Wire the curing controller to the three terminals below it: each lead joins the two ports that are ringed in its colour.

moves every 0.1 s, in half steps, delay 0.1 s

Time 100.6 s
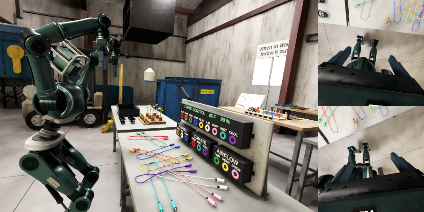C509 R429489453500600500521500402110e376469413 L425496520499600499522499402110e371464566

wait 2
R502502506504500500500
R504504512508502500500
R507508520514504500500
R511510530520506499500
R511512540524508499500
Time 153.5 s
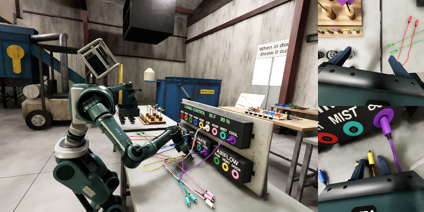C509 R555616475556581516527500404038e477582409 L453564613537593504509500400110e361535621

hold
R500500500500500500500
R500500500
hold
hold
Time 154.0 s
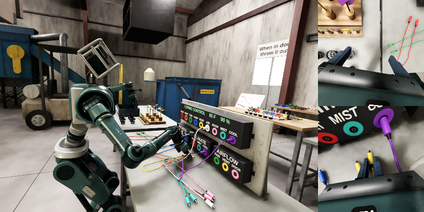C509 R555616475557581516527500404014e477582409 L453564613537593504509500400110e361535621

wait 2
R496480499
R489456494
R473428486
R454414475500498500500
R431420461
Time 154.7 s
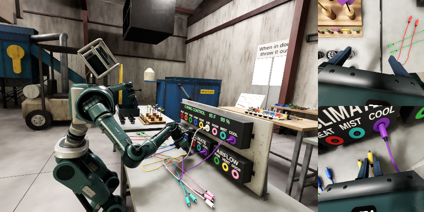C509 R552605473557581516527500404014e477579404 L453564613537593504509500400110e361535621

R411438445500498500500e463462417
R403460432500498500500e446450400
R410472419500498500500
R441486415500496500500
R471494413
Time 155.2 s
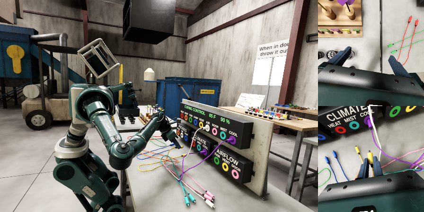C509 R530592456557580517529500404014e463564380 L453564613537593503509500400110e361535621

R490498414500498500500
R505498421500498500500
R516500425e476312479
R525502424500498500500e484348503
R537504407501498498500e481390510
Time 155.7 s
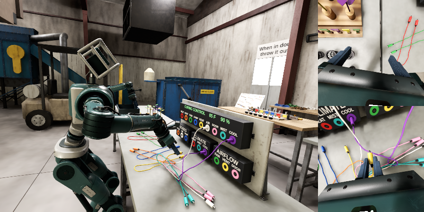C509 R530592435557580518531500405014e454523369 L453564613537593504509500400110e361535621

R547510396
R563516418499498497500
R575522455499498497500
R578526479
R565520489e506680496
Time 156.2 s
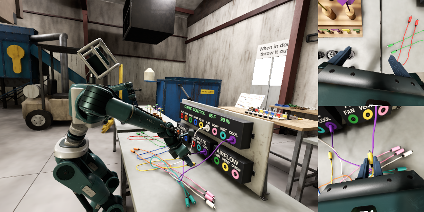C509 R546596417557580520533500406014e455529369 L453564613537593504509500400110e361535621

R553514500e512672519
R550508514e523634536
R549510517e533598545
R553510517e541580553
R572512523
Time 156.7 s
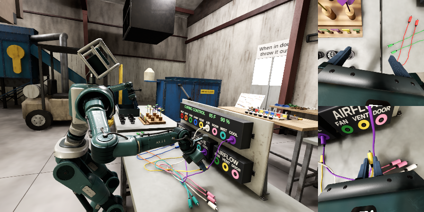C509 R560600418557579520533500406014e462563378 L453564613537593504509500400110e361535621

R586514532
R576510531
R550506520
R523502508
hold
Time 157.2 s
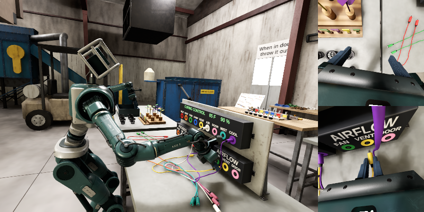C509 R577602425557579520533500406014e475570393 L453564613537593504509500400110e361535621

hold
hold
hold
hold
hold
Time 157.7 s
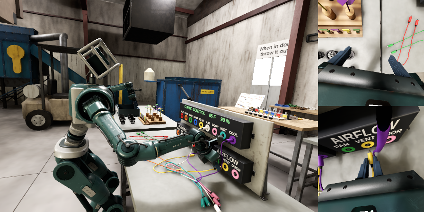C509 R577602425558579520533500406014e475570393 L453564613537593504509500400110e361535621

hold
hold
R515502505502498501500
R526500509
R528500512
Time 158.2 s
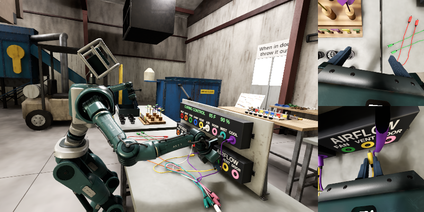C509 R579603426557579521534501406014e477570395 L453564613537593504509500400110e361535621

R523500508
R519502507
R521502505
R523502506
R523502506
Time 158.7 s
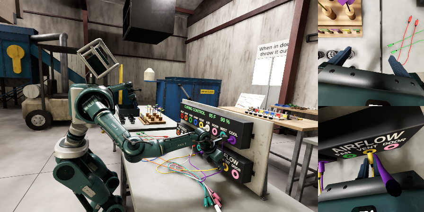C509 R583602427556580521534501406014e481569400 L453564613538593504509500400110e361535621

R520502505
hold
hold
hold
R506502500
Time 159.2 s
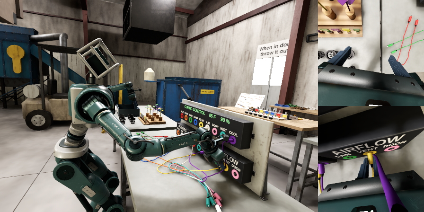C509 R584602427555581521534501406014e481569400 L453564613538593504509500400110e361535621

R499502497
R496502499
hold
hold
R498500499499500502524
